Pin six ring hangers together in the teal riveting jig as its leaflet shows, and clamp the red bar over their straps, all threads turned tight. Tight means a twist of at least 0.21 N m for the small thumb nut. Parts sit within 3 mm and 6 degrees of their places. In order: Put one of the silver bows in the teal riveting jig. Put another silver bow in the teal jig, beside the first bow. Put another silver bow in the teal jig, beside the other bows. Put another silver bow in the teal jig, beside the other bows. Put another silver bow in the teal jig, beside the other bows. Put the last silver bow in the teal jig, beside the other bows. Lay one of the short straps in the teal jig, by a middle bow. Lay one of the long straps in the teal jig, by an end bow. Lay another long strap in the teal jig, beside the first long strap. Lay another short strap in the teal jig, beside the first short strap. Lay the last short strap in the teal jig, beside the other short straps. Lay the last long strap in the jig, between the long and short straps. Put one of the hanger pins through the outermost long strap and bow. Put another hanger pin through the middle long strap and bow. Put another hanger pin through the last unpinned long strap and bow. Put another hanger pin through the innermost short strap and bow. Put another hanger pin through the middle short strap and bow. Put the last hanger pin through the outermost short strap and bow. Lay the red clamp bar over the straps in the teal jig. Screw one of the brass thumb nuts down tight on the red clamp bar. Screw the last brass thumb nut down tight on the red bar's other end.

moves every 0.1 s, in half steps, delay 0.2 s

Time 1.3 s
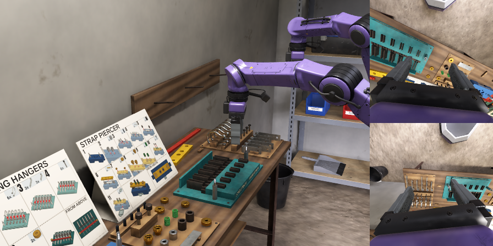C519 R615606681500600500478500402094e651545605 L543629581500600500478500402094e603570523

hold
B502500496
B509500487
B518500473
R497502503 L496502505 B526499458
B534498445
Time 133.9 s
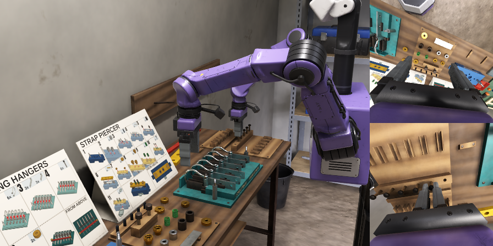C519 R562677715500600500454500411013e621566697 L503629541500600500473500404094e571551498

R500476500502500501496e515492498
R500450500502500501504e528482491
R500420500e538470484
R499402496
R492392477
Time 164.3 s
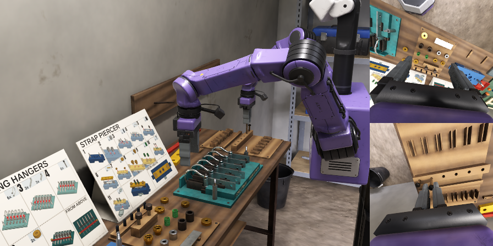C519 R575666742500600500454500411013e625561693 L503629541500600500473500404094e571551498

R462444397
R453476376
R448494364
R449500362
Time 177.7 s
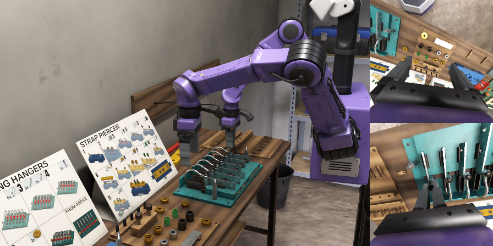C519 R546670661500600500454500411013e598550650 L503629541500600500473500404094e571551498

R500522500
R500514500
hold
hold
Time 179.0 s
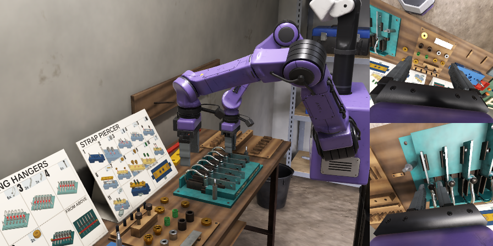C519 R546673662500600501454500411030e595551650 L503629541500600500473500404094e571551498

R559434555498484499500
R583448579498478499500
R598466591500474500500
R603480597501474498500
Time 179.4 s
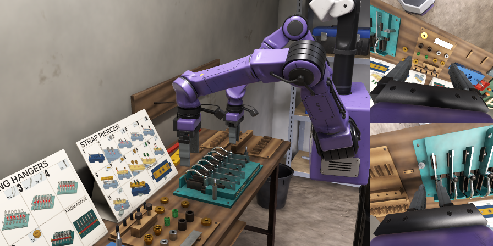C519 R554663669499600500460500408030e608545654 L503629541500600500473500404094e571551498

R603486595501474498500e574486530
R592488583501478498500e542486492
R577488571501480498500e513488462
R556490552502486499500e493492458
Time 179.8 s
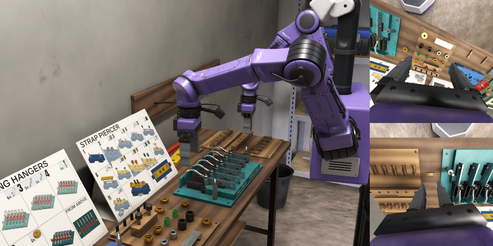C519 R571660685499600499474499403030e621542661 L503629541500600500473500404094e571551498

R537494536502490499500e492496471
R521498521e494498484
Re496500493
hold
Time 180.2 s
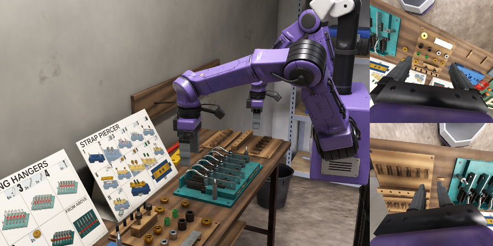C519 R578659692500600500481500402030e621541655 L503629541500600500473500404094e571551498

hold
hold
hold
B500500505
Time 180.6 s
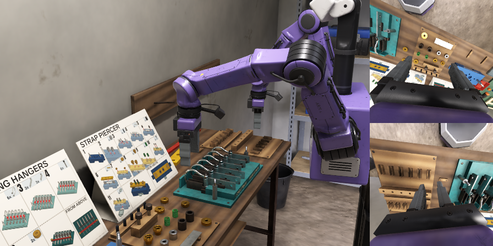C519 R579659692500600500481500402030e620541655 L503629541500600500473500404094e571551498

B500500513
B500500523
R499498498 L501500496 B500500532
B500500542
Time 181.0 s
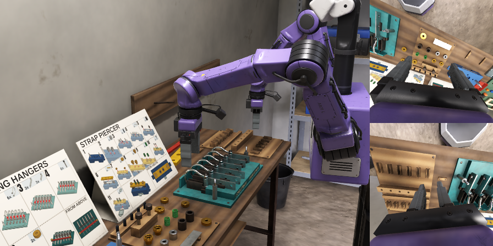C519 R575659691500600500484500401030e618541654 L504629537500600500476500403094e573551496

L501500496 B500500550
B500500558
R498500499 L501500498 B500500565
R499500498500498500500 L501500498 B500500571
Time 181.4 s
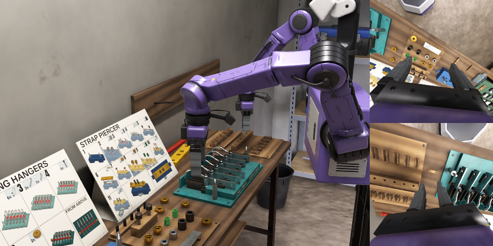C519 R561658681500600500497500400030e608541651 L511629519500600500489500401094e585551488

R499500498 B500500576
B500500581
B500500585
B500500587
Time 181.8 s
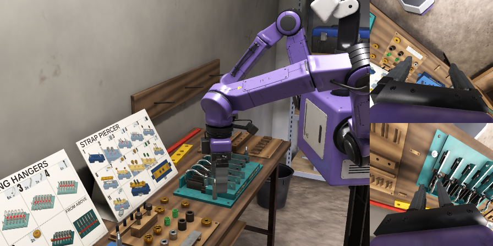C519 R540659662500600500519500402030e593541643 L526629494500600500511500401094e605551478

B500500587
B499500587
B499500587
B500500585
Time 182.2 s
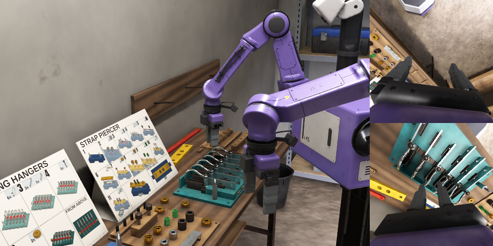C519 R522659636500600500543500410030e578541631 L549629469500600500534500406094e630551474

B500500582
B500500577
L500500500 B500500571
B500500565
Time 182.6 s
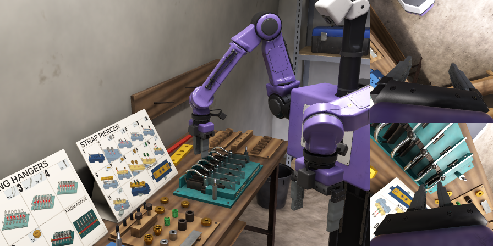C519 R512659608500600500562500422030e568541615 L577629452500600500555500417094e654551475

B500500558
B500500551
R499500502 L498500501 B500500542
R499500502 B500500533
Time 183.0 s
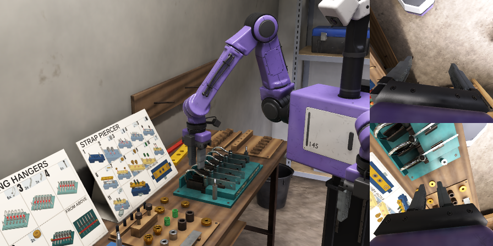C519 R509658586500600500575500434030e562541603 L599629443500600500568500427094e671551479

B500500523
B500500513
R499500504500502500500 L498498501 B497500504
B486500498
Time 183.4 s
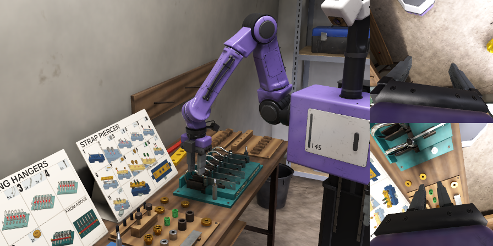C519 R508658577500600500579500439030e560541598 L609629441500600500574500432094e678551482

B470501495
B456501493
B451501494
B454500496
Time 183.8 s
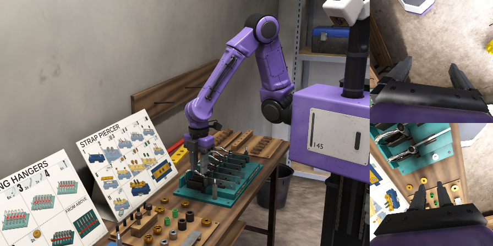C519 R514659586500600501578500437030e568541606 L612630448500600501573500431094e683551489

R501500498 B465500497
B482500497
B496500492
L492506493 B501500480
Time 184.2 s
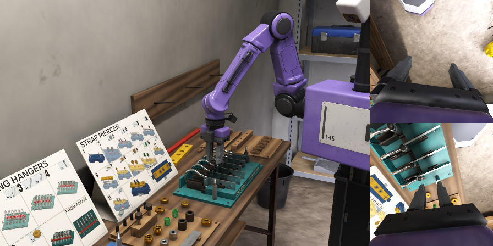C519 R526658599499600500577500437030e578541617 L623629461499600499572500431094e693551499

R496502499 B501500464
L498498506 B500500450
B500500439
R501500504 B500500430
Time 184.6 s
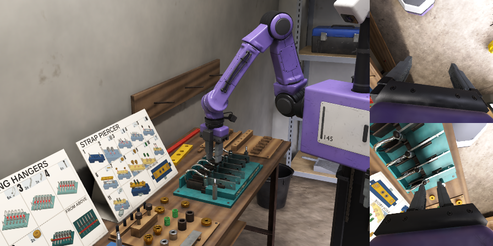C519 R526658609500600500572501430030e580541623 L611630462500600500566500425094e684551496

B500500424
L496502499 B500500421
B500500421
B501500424
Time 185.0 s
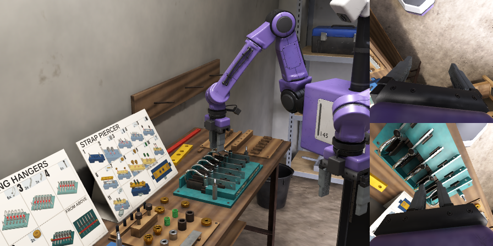C519 R531659635500600500556500417030e588541638 L584630474500600500549500413094e663551492

R501500502 B500500430
L501500498 B500500439
B500500450
R501498498 L503500497 B501500463
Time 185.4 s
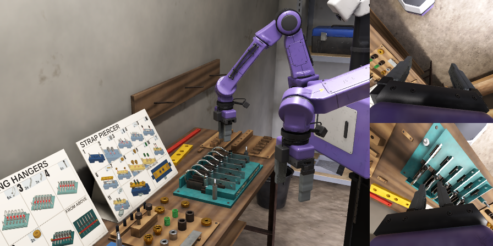C519 R542659659500600500538500408030e598541651 L561629491500600500531500405094e642551492

B500500478
L503500497
R499498496
hold
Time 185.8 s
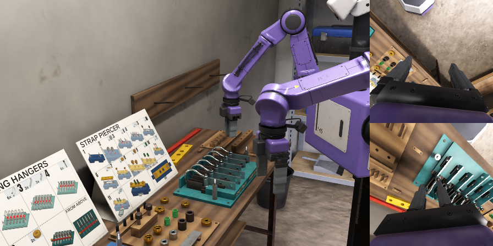C519 R547659668500600500531500405030e602541655 L554629498500600500524500403094e634551493

L501500498
hold
R499502502
hold
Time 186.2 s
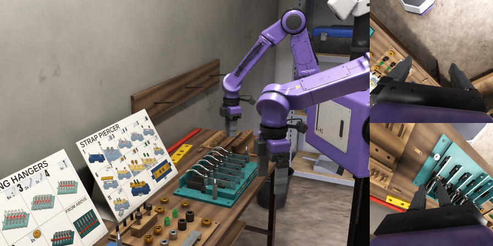C519 R547658667500600500531500405030e602541654 L554629498500600500524500403094e635551493

hold
hold
hold
hold
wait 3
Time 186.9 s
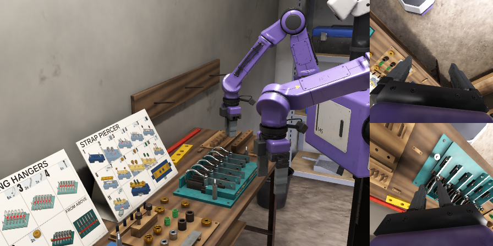C519 R547659667500600500532500405030e601541654 L555629498500600500524500403094e635551493

R496500522502494501500
R492502550501486502500
R485506585503476503500
R480508611505470504500e480512548
R477508629507466504500e468516537
R475508634507464504500e462520530
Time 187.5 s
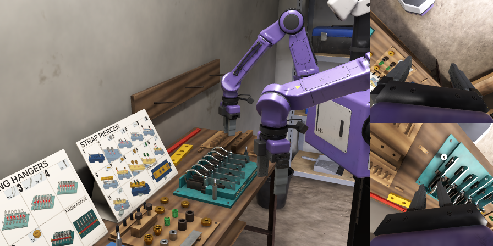C519 R545659675498600501540502408030e600542661 L555629497500600500524500403094e635551493

R474508636507462506500e461524534
R476508637508460507500e464526544
R476508639508460507500e471530556
R475506641508462507500e475534564
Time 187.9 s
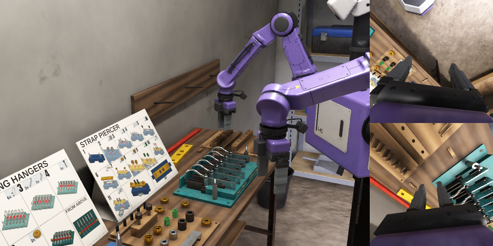C519 R541660697495600503558505419030e594546668 L554629497500600500524500403094e635551493

R475506641507462506500e478538569
R474506638508462507500e476542566
R475508634509462505500e483546572
R475508626509464505500e486550569
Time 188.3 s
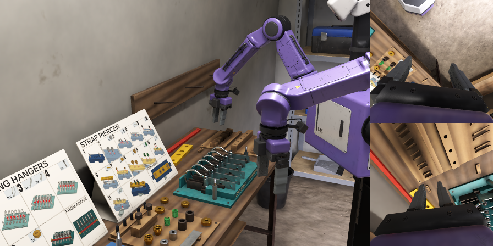C519 R537662721491599505574510434030e590552679 L555629498500600500524500403094e635551493

R482516603507472504500e484546556
R487524573505480504500e484540541
R491526545503488503500e488530528
R492522527503492503500
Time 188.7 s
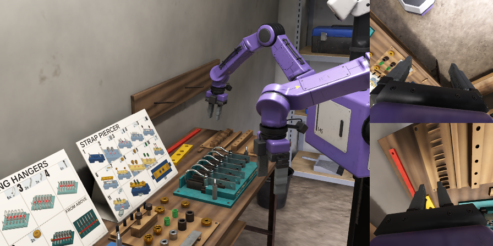C519 R533664741488599507585514450030e587560689 L555629498500600500524500403094e635551493

R495514515
R497510510
R498506506500498500500
hold
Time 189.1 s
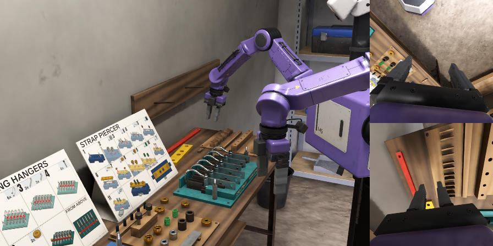C519 R532668745486599507587516454030e586563692 L554629498500600500524500403094e635551493

R499500502
hold
hold
R480508496
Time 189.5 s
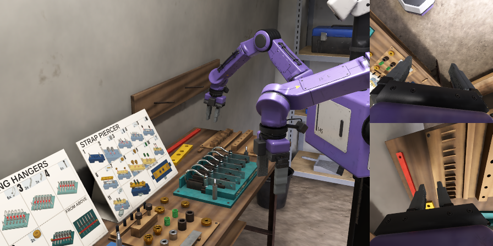C519 R532668746486599507588516455030e586564693 L554629498500600500524500403094e635551493

R457518491
R425532486
R403542482
R387548479
R384550476
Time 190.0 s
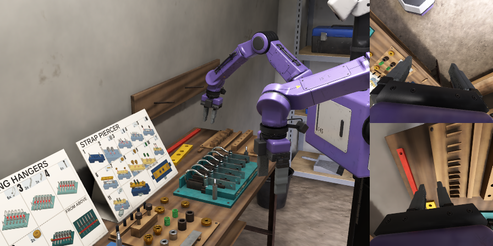C519 R524671745486599507588515455030e579570693 L555629498500600500524500403094e635551493

R388550477
R399552481
R424554488
R451556496
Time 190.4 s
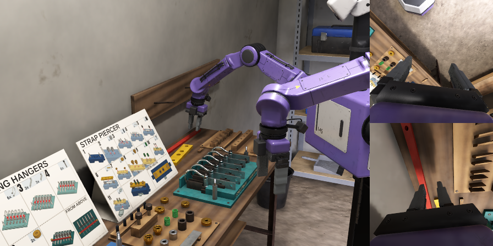C519 R505680741487599507588515455030e568585692 L554629498500600500524500403094e635551493

R477550501
R489538501
R496528501
R496522501
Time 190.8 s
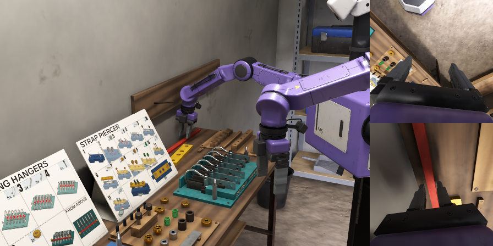C519 R497689740487599507588515455030e564596692 L554629498500600500524500403094e635551493

hold
hold
hold
R500500500499500502482
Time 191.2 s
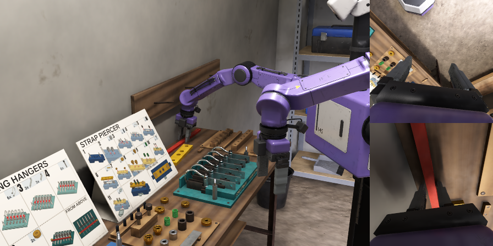C519 R497692740486599507588515455030e564598692 L554629498500600500524500403094e635551493

hold
hold
hold
hold
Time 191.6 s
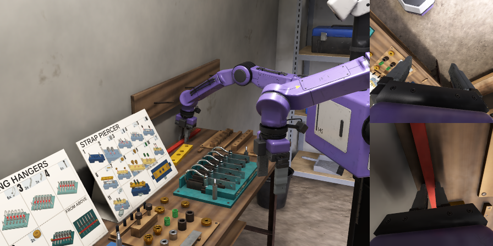C519 R497692740486599507588516455022e564598692 L555629498500600500524500403094e635551493

hold
R507500496
R512500493
R515500492
R512500493500500500512
hold
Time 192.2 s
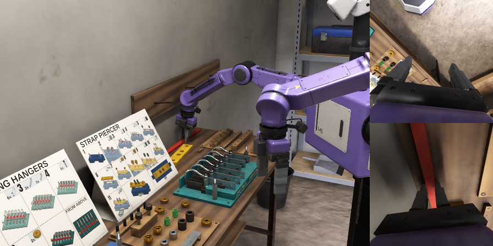C519 R497692740485599507588517455022e564596692 L554629498500600500524500403094e635551493

hold
hold
hold
hold
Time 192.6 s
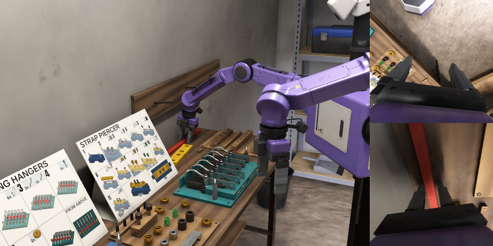C519 R499692739485599507588516455034e565595692 L554629498500600500524500403094e635551493

R520486502500500500496
R538474505
R558462509499500498500e526436504
R566456509
R570454510
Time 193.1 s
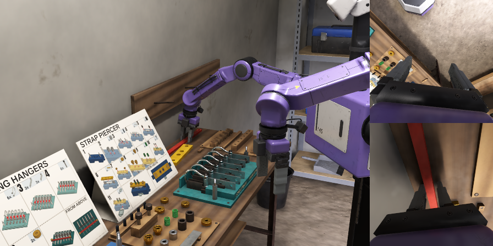C519 R502690740485599507588516455030e567589693 L554629498500600500524500403094e635551493

R570452510499500498500
R572452511
R572452511499500496500
R572452511
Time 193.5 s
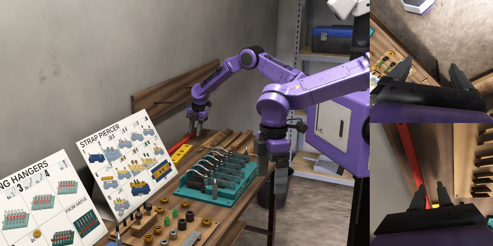C519 R513682741486599507588515455030e574577694 L554629498500600500524500403094e635551493

R570452510
R566458511499500498500
R558462509
R546472507499500498500
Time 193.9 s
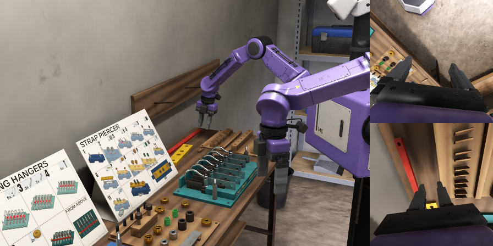C519 R525674743487599507588514455030e581568693 L554629498500600500524500403094e635551493

R534478506
R522486502499500498500
R514490502
R508494500
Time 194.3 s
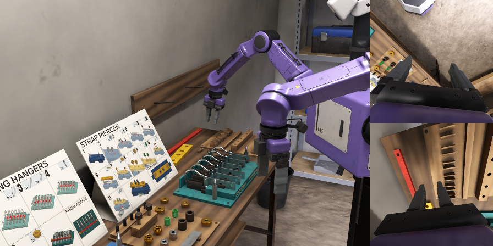C519 R533670744488599506588513455030e586564693 L555629498500600500524500403094e635551493

R506496502
hold
hold
hold
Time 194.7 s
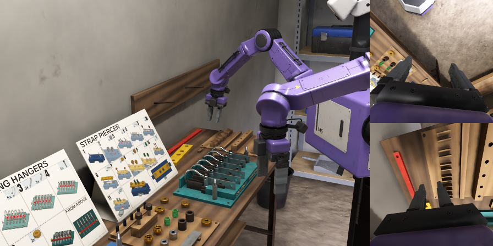C519 R534669745488599505588513455030e586563693 L555629498500600500524500403094e635551493

R480508496
R456516493
R424530488
R401540483
